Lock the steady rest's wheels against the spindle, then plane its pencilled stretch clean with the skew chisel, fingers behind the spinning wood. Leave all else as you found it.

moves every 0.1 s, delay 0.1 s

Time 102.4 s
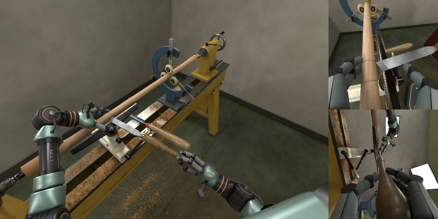C546 R514634314416486553513401495012t500485643i512513644m488515646e593614215 L439630357561562550560504420090t500554646i512447647m488447647e425618256 E483546

R500499500
R501499500 L501501499
L501501499
R500499500 L501501499
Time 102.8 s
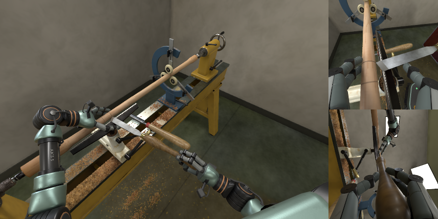C546 R514634314416486553513401495012t500485643i512513644m488515646e594614216 L439630358561562550560504420090t500554646i512447647m488447647e426618256 E483546

R500498500 L501501499
R501498500 L501501499
L501501500
R501499500
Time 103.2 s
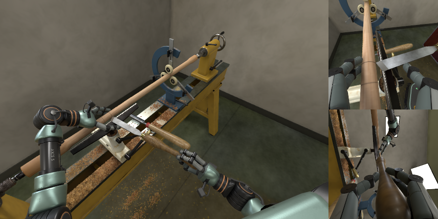C546 R515634315416486553513401495012t500485643i512513644m488515646e594614216 L440630358561562550560504420090t500554646i512447647m488447647e426618257 E483546

R504499498 L502501500
R505499496
R504500496
hold
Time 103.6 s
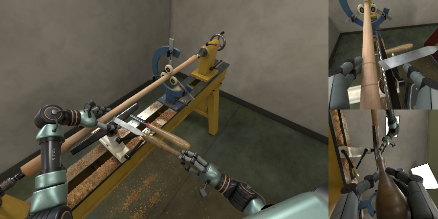C546 R516634314416486553513401495012t500485643i512513645m488515646e596613216 L440630358561562550560504420090t500554646i512447647m488447647e426618257 E483546

hold
hold
R499498499 L497502494
R500497499501500501500 L493501490i500505500
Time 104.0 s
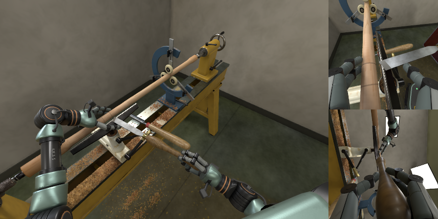C546 R516634314416486553513401495012t500485643i512513645m488515646e597613216 L440630358561562550560504420090t500554646i512447647m488446647e426618257 E483546

R500497498502500502500 L490501487
R500497498502500503500 L490502486m500501500
R500497498502500504500 L490502486
R500497498502500504500 L489502486i500504501
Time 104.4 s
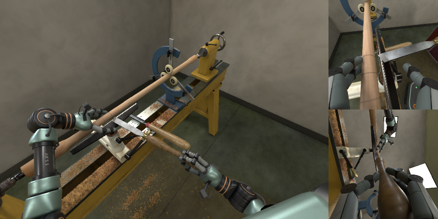C546 R516634314417483553516402493012t500485643i512513645m488515646e596613216 L436630354561562550560504420090t500554646i512447646m488447646e424619254 E483546

R497497495502500503500 L490501486
R494497492 L490501486
R491497488 L490501486
R490498487 L490501485
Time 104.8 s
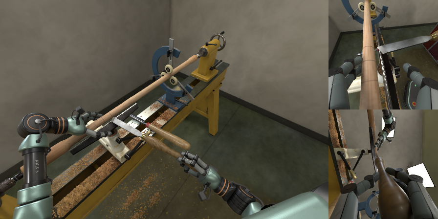C546 R515633312417481553518402492012t500485643i512513645m488515646e593614214 L432630349561562550560504420090t500554646i512447646m488447646e419621249 E483546

R489498486502500502500 L490500485
R489498487 L490501486
R490498487 L492501489
R490499487 L496501493
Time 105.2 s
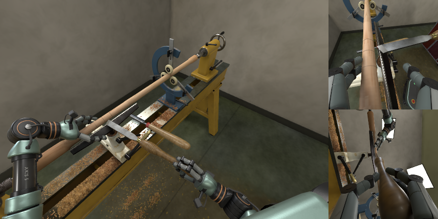C546 R510633306418480553518402491012t500485643i512513645m488515646e586614207 L427630344561562550560504420090t500554646i512447646m488447646e414622244 E483546

R490499487 L499501496
R490498488
R491498489
R493498490 L502500499i500505501
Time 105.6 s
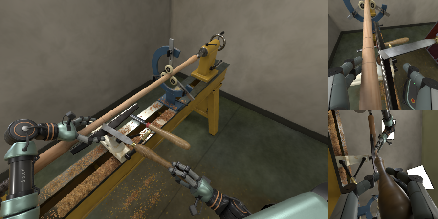C546 R506633302418480553518402491012t500485643i512513645m488515646e580613203 L427630343561562550560504420090t500554646i512447647m488447646e413622243 E483546

R495499493500499501500
L502501500
R500500499
R501500499501500501500
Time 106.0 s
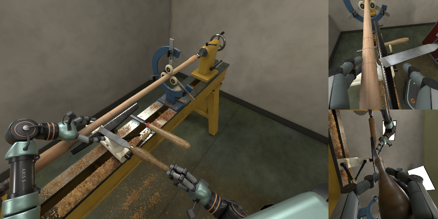C546 R504633300417481553517402493012t500485643i512513645m488515646e577613200 L427630344561562550560504420090t500554646i512447647m488447646e414622243 E483546

L502500499
R500499499500500500500 L502500499
hold
R500500499500500500500
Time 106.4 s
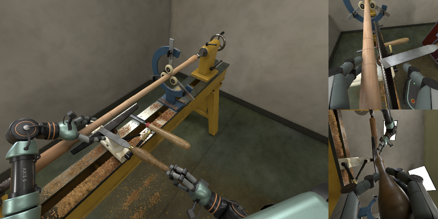C546 R504633300417483553516402493012t500485643i512513645m488515646e577612200 L428630344561562550560504420090t500554646i512447647m488447646e414622244 E483546

R500500499500500500500
R500500500
R500500500500500499500
hold
